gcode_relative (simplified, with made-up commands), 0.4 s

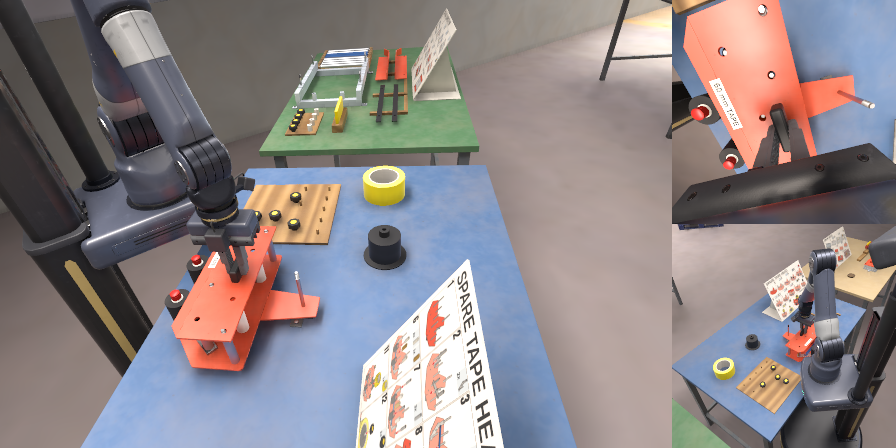R 115 -332 121, -1 1 -100, 77 -64 -1, 16. Base. Camera 22 -921 625, 37 70 -61, 84 -53 -9

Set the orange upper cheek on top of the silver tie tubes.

G91 G1 X0.0 Y-0.3 Z-10.3 A0.0 B0.0 C0.0 S0.3
